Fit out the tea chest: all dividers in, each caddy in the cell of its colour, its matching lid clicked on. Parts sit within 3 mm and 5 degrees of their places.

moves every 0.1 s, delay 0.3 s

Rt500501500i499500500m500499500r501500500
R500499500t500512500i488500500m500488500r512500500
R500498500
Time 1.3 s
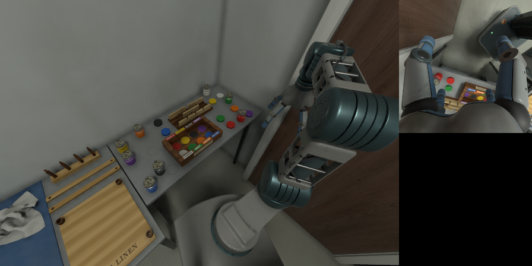C551 R590617363500600500406500466160t500407658i593500658m500593658r407500658e567549295

Rt500511500i489500500m500489500r511500500
Rt500510499i490500499m500490499r510500499
Rt500511500i490500500m500490500r510500500
Rt500511500i489500500m500489500r511500500
Rt500512500i489500500m500489500r511500500
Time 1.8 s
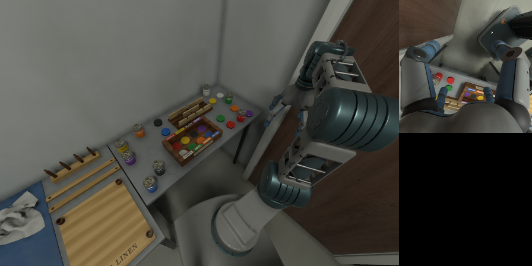C551 R590617363500600500406500466144t500419658i582500658m500582658r418500658e567549295

R500499500t500511500i489500500m500489500r511500500
R500494500t500511500i489500500m500489500r511500500e500494500
R500486500t500512500i489500500m500489500r511500500e500486500
R500480500t500512500i489500500m500489500r511500500e500480500
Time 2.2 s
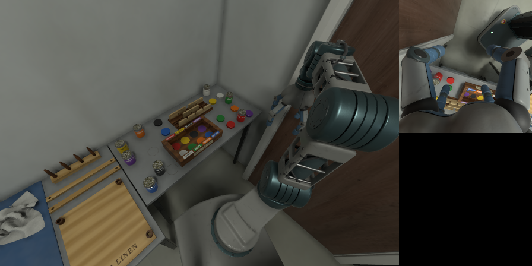C551 R590617363500600500406500466119t500432658i570500658m500570658r430500658e567549295

R500481500t500512500i489500500m500489500r511500500e500480500
R500486500t500505500i488500500m500488500r512500500e500485500
Rt500505500i495500500m500495500r505500500
Ri494500500m500494500r506500500
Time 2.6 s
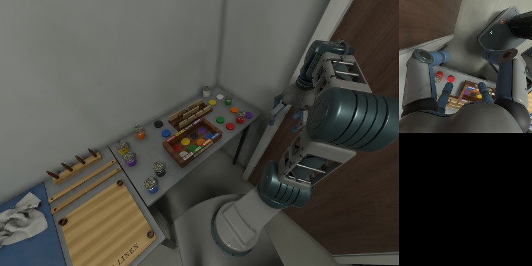C551 R590616363500600500406500466092t500447658i557500658m500557658r443500658e567549295

Rt500504499i495500499m500495499r505500499
Rt500501500i498500500m500498500r502500500
Ri498500500m500498500r502500500
Rt500502500i497500500m500497500r503500500
